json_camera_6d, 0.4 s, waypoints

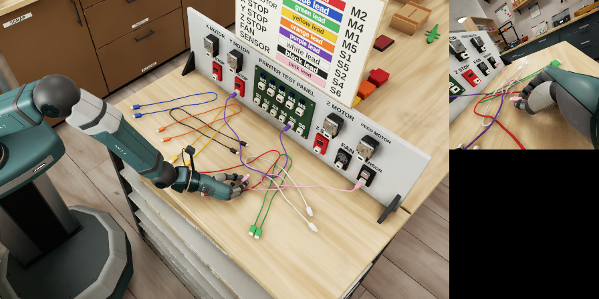R 52 94 1196, 75 -18 64, 58 63 -51, 1, tips 16 35 124, 16 57 126, 7 44 65. Base. Camera 1009, -1 -62 -78
{"arm": {"position": [0.052, 0.094, 1.196], "rotation": [0.311, -0.752, -0.581, 0.583, 0.634, -0.508], "gripper": 0.001, "thumb": [0.016, 0.035, 0.124], "index": [0.016, 0.057, 0.126], "middle": [0.007, 0.044, 0.065]}, "base": [0.000, 0.000, 0.000]}

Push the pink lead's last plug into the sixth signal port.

{"arm": {"position": [0.081, 0.038, 1.168], "rotation": [0.302, -0.761, -0.574, 0.615, 0.616, -0.493], "gripper": 0.000, "thumb": [0.016, 0.041, 0.122], "index": [0.017, 0.050, 0.124], "middle": [0.007, 0.044, 0.064]}, "base": [0.000, 0.000, 0.000]}
